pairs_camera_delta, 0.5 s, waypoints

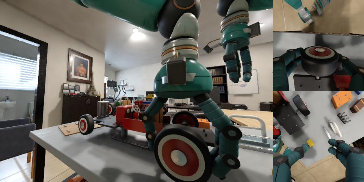R 297 -44 268, 0 100 -7, 87 3 49, 48, tips 0 -33 145, 12 32 147, -12 32 147. L 74 99 152, 0 100 -7, -87 3 50, 76, tips 0 49 145, 12 -43 146, -12 -44 147. Base. Camera 154, 0 -100 7

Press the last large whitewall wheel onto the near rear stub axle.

R: position x=+0 y=+0 z=+0 thumb thumb_x=+0 thumb_y=+0 thumb_z=+0 index index_x=+0 index_y=+0 index_z=+0 middle middle_x=+0 middle_y=+0 middle_z=+0 | L: position x=+13 y=+1 z=+20 rotation rx=+0.4 ry=-0.5 rz=+0.0 grip=-15 thumb thumb_x=+0 thumb_y=-42 thumb_z=-9 index index_x=+0 index_y=+34 index_z=-7 middle middle_x=+0 middle_y=+34 middle_z=-7
